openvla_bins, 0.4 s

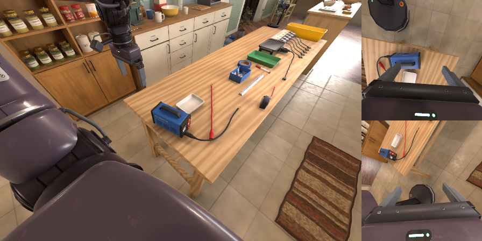R 514 195 206, -35 9 93, 90 31 30, 110. L -187 -171 537, 0 64 77, -78 -48 40, 110. Camera 625, 0 -64 -77

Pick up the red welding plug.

99 103 157 204 84 74 255 128 128 128 128 128 128 255
